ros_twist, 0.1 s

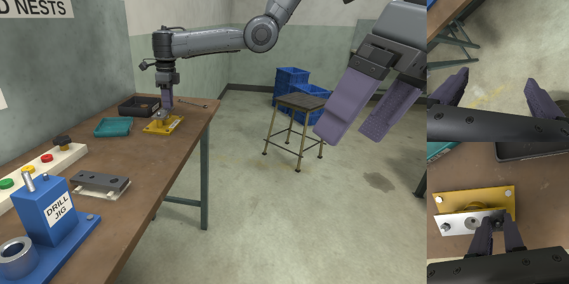R 392 -566 70, 0 0 -100, -62 -78 0, 22. L 426 129 250, 21 -22 -95, -98 -2 -22, 94. Camera 703 264 364, -47 -76 -46, -86 52 2

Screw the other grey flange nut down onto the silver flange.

right_twist: {linear: {x: -0.001, y: -0.001, z: 0.000}, angular: {x: 0.00, y: 0.00, z: 1.00}}
right_gripper: {position: 0.027}
left_twist: {linear: {x: 0.000, y: -0.001, z: 0.000}, angular: {x: 0.00, y: 0.00, z: 0.00}}
left_gripper: {position: 0.094}
